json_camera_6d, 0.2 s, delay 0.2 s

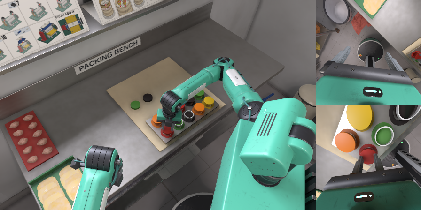R 49 110 1188, -4 61 80, 100 9 -3, 32. L -157 274 818, -3 61 80, 35 -74 58, 110. Base. Camera 1083, 3 -60 -80
{"right": {"position": [0.049, 0.110, 1.188], "rotation": [0.092, -0.791, 0.606, 0.995, 0.094, -0.028], "gripper": 0.032}, "left": {"position": [-0.157, 0.274, 0.818], "rotation": [-0.937, -0.293, 0.191, 0.348, -0.740, 0.575], "gripper": 0.110}, "base": [0.000, 0.000, 0.000]}

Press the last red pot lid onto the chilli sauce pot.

{"right": {"position": [0.048, 0.120, 1.199], "rotation": [0.091, -0.790, 0.606, 0.995, 0.093, -0.028], "gripper": 0.032}, "left": {"position": [-0.157, 0.274, 0.818], "rotation": [-0.937, -0.292, 0.191, 0.348, -0.740, 0.576], "gripper": 0.110}, "base": [0.000, 0.000, 0.000]}
